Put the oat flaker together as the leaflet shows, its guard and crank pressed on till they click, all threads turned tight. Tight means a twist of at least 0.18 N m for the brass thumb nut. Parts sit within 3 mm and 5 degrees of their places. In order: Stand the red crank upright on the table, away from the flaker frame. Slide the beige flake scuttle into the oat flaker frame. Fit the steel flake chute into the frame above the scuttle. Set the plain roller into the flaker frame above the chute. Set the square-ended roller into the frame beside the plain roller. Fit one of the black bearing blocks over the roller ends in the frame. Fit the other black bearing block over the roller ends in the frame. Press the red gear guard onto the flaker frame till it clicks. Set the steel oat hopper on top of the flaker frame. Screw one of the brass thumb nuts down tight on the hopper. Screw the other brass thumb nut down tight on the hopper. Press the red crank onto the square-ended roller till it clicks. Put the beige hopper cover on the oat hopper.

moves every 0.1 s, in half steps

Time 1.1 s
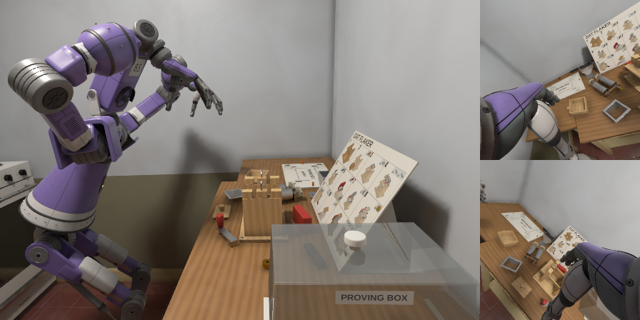C514 R460511473500600500599500517096t515488623i521606624m504606625r487607622e390493417 L464524558500600499401500483096t515512623i521394624m504394625r487393622e412503619

hold
hold
R498502504504500502500
R495504511511502505500
R493506517519504506500e494506495
R487506524526504509500e490506492
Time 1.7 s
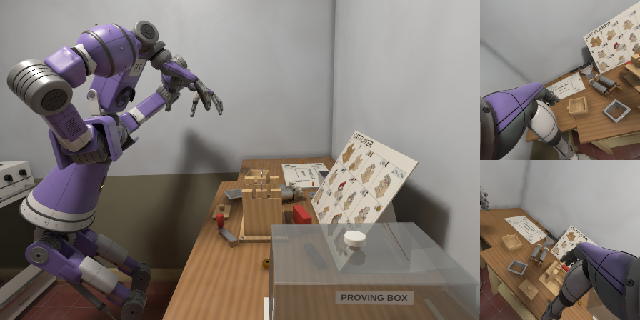C514 R459512476496599510599502515096t515488623i521606624m504606625r487607622e390493416 L464524558500600499401500483096t515512623i521394624m504394625r487393622e412503619

R483506529532506511500e491510491
R482504537540508516500e492514489
R479502544549510522500e491516487
R476494546556514527500e490518485
R474486547561516531500e489522484
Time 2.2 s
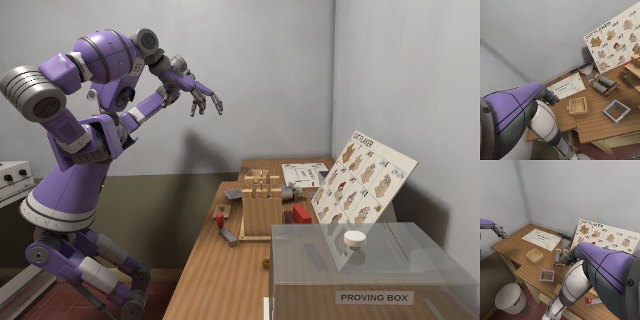C514 R453511488482584551598515509096t515488623i521606624m504606625r487607622e388497413 L464524558500600499401500483096t515512623i521394624m504394625r487393622e412503619

R474476550570518537500e489524484
R476464549575520545500e489528481
R478452542578522553500e492530481
R485440535582522562500e492532481
R494432523588522570500e492536481
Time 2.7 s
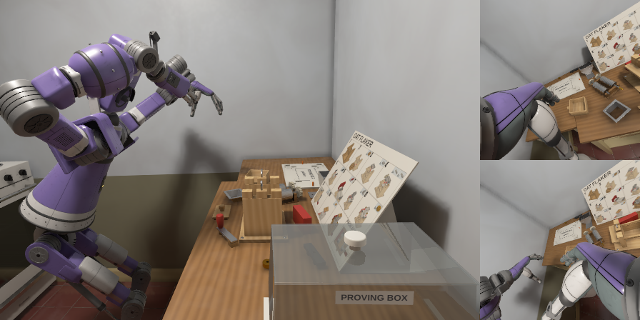C514 R447496501472518594584552515096t515488623i521606624m504606625r487607622e385504409 L464524558500600499401500483096t515512623i521394624m504394625r487393622e412503619

R506428508589522579500e493538480
R519428492591522588500e495540482
R533434474591518595500e497542482
R548446461592514604500e501542484
R562466452594510613500e502542486
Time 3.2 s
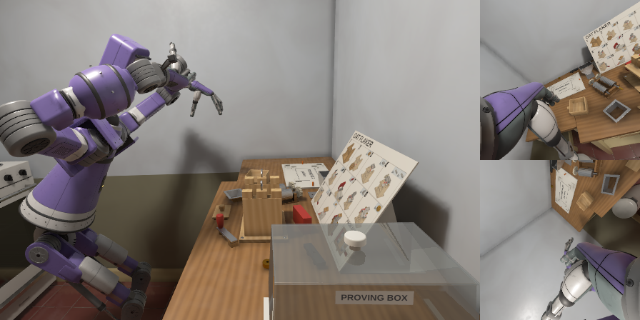C514 R457476495515433572530573562096t515488623i521606624m504606625r487607622e384514404 L464524558500600499401500483096t515512623i521394624m504394625r487393622e412503619

R571496448591506617500e506542488
R576524449590502622500e509544489
R577554456587496624500e513542491
R571584469586492630500
R556608490583490632500
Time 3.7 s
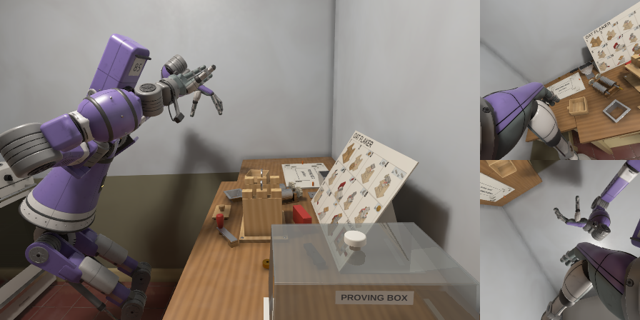C514 R480490482590461520478501598096t515488623i521606624m504606625r487607622e387525401 L464524558500600499401500483096t515512623i521394624m504394625r487393622e412503619

R540628509581488636500
R521638527575486638500
R510630542567488634500
R510602549551492615500e572558516 Le499500498
R514560551531496586500e588554524
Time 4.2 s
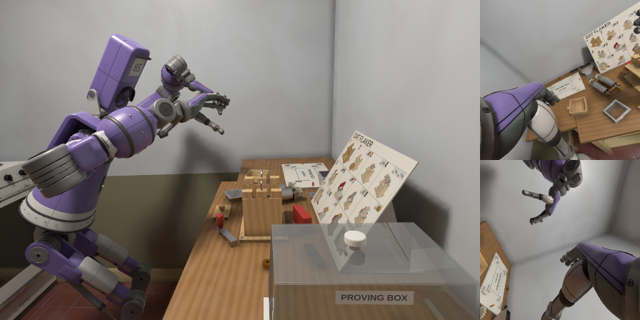C514 R485524491579552532512435575096t515488623i521606624m504606625r487607622e397537402 L464524558500600499401500483096t515512623i521394624m504394625r487393622e412503619

R515536560519496572500e602538538
R511524565507498559500e597516544
R504516565500498552500e590498549
R494508565493498546500e584484554
R486506561487498541500e575476555
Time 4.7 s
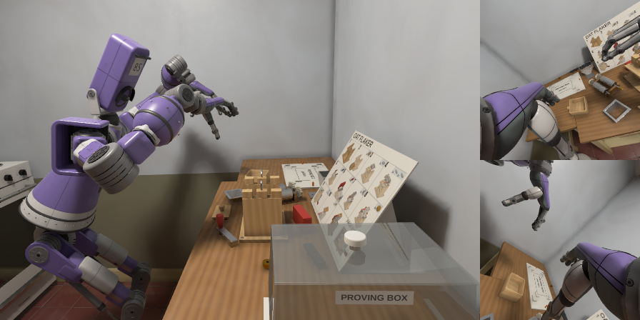C514 R484531508541584536542448574096t515488623i521606624m504606625r487607622e422541414 L464524558500600499401500483096t515512623i521394624m504394625r487393622e412502619

R481502557482500534500e569470557
R478500552479502529500e559462556
R475496544478504525500e550454553
R476492536478506520500e537452550 Le498494501
R478498528478508518500e530458547
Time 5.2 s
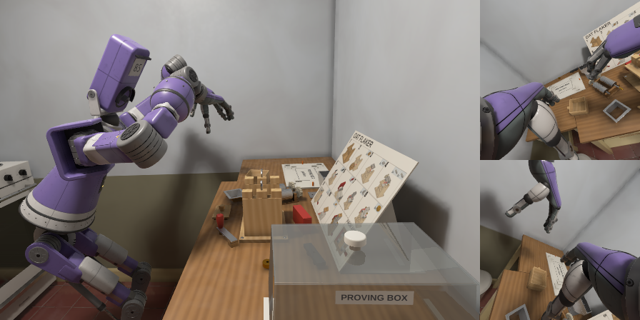C514 R477531520520597517555475580096t515488623i521606624m504606625r487607622e437530429 L464524558500600499401500483096t515512623i521394624m504394625r487393622e412502619

R479494522480508514500e523456543
R481494518481508511500
R483494514483506507500
R487494509486506505500
R492496506491504504500
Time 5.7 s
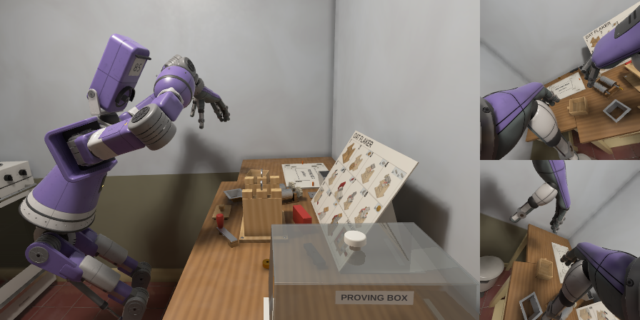C514 R473530523512599501562492578096t515488623i521606624m504606625r487607622e442521438 L464524558500600499401500483096t515512623i521394624m504394625r487393622e412502619

R495498503494502502500
hold
hold
hold
B500498496
B499493487
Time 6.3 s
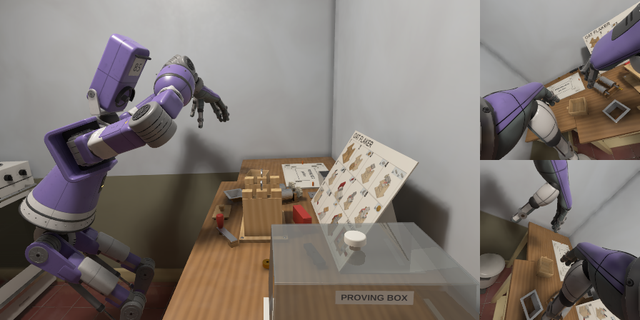C514 R472530522512599499563494578096t515488623i521606624m504606625r487607622e442520439 L464524557500600499401500484096t515512623i521394624m504394625r487393622e412502619

B499486474
B498480462
B497474451
B496470443
B496468438
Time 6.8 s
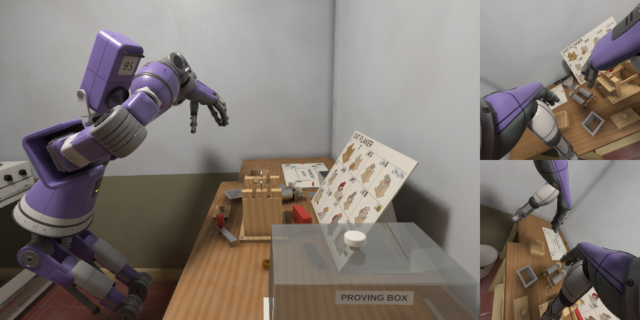C514 R471530489511599497575493566096t515488623i521606624m504606625r487607622e429520416 L469524525500600499400500500096t515512623i521394624m504394625r487393622e426502597

R498498501 B496465433
B496465433
B495465434
B495467437
B496471443
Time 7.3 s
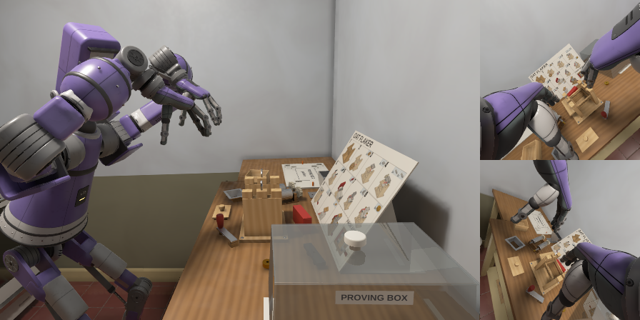C514 R459530442510599495588493546096t515488623i521606624m504606625r487607622e401520381 L465524477499600500403500524096t515512623i521394624m504394625r487393622e441502558

B497475451
B498480462
B499486474
B500492485
hold
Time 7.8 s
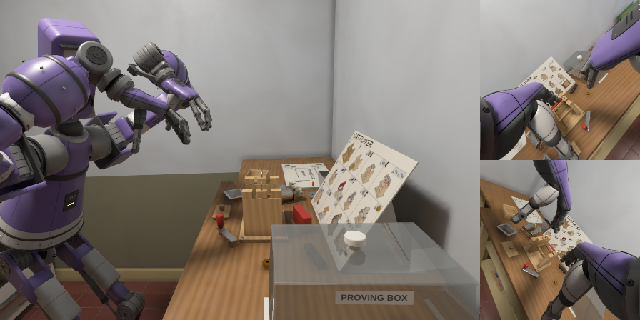C514 R450530423510599494593493537096t515488623i521606624m504606625r487607622e383520366 L460524457500600500406500535096t515512623i521394624m504394625r487393622e446502536

hold
hold
hold
hold
hold
